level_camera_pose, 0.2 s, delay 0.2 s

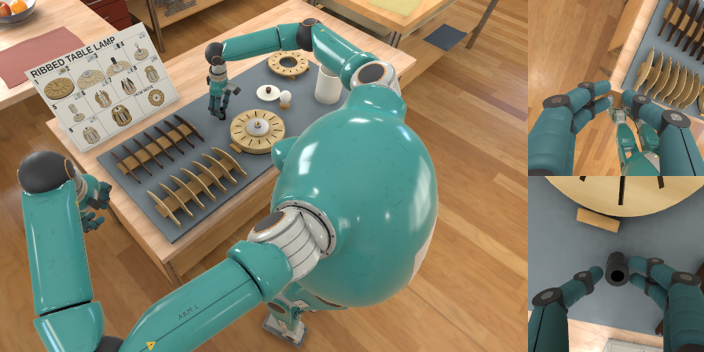R -135 895 949, 0 100 0, -43 0 -90, 31, tips 0 -24 146, 12 24 146, -12 24 147. L -342 658 375, -9 96 28, 41 -22 89, 12, tips 0 15 146, 12 -14 147, -12 -14 147. Base. Camera 953, 2 81 59, 100 -2 0
R466724487500600500457500410031t500500500i500500500m500500500 L415664344491596528541478589012t500500500i500500500m500500500 B500500500

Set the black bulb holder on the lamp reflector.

R466724487500600500457500410017t500508500i500494500m500492500 L414664344491596528541478589012
